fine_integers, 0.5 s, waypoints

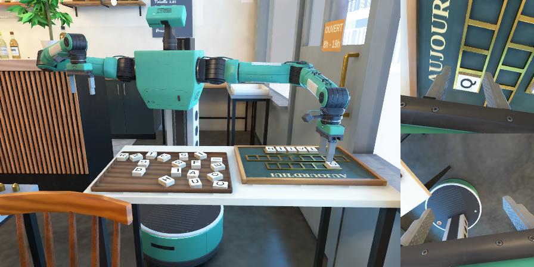R 387 -298 255, 0 0 -100, -18 -98 0, 110. L 437 731 64, 1 0 -100, -97 -25 -1, 51. Base. Camera 1423 530 429, -92 -25 -30, -26 97 -1
38689,-29840,25488,-31272,2904,-2,11000,43657,73122,6401,-24747,19266,-88,5095,0,0,0

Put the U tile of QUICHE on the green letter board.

38709,-29902,25460,-31252,2903,8,11000,52653,56904,6968,-25836,17847,-69,5095,-5,6,1
